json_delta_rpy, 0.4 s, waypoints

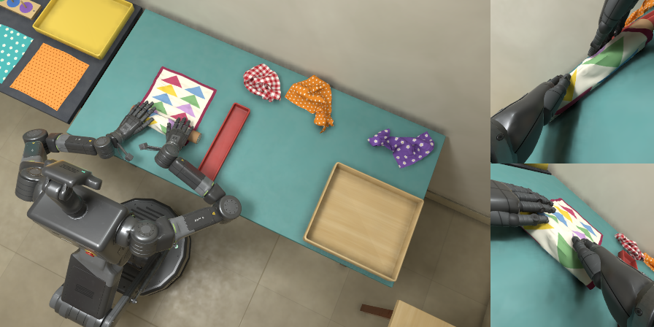R 466 -82 10, 5 10 -99, 98 18 7, 30, tips 55 104 74, 26 144 97, 4 153 102, -18 145 97, -40 121 87. L 486 82 -12, 51 -12 -85, -83 18 -52, 28, tips 51 -105 75, 27 -143 97, 4 -153 102, -18 -145 98, -40 -124 84. Base. Camera 75 -577 1626, 26 11 -96, 42 -91 1

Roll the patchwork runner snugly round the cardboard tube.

{"right": {"position": {"x": 6.8, "y": 0.3, "z": -4.5}, "rotation": {"roll": 0.1, "pitch": -0.1, "yaw": -0.2}, "thumb": {"thumb_x": 1.3, "thumb_y": 0.2, "thumb_z": 0.1}, "index": {"index_x": -0.1, "index_y": 0.1, "index_z": -0.1}, "middle": {"middle_x": 0.0, "middle_y": 0.0, "middle_z": -0.1}, "ring": {"ring_x": -0.1, "ring_y": 0.1, "ring_z": -0.1}, "little": {"little_x": 0.0, "little_y": -0.1, "little_z": 0.1}}, "left": {"position": {"x": 0.1, "y": 1.4, "z": -2.1}, "rotation": {"roll": 0.4, "pitch": 0.5, "yaw": 0.8}, "grip": 0.30, "thumb": {"thumb_x": -2.3, "thumb_y": 0.5, "thumb_z": 1.9}, "index": {"index_x": 0.1, "index_y": -0.4, "index_z": -0.2}, "middle": {"middle_x": -0.1, "middle_y": -0.1, "middle_z": -0.1}, "ring": {"ring_x": 0.2, "ring_y": 1.0, "ring_z": 0.6}, "little": {"little_x": 0.3, "little_y": 0.5, "little_z": 0.9}}, "base": {"forward": -0.4, "left": 0.1, "turn_left": 0.0}}
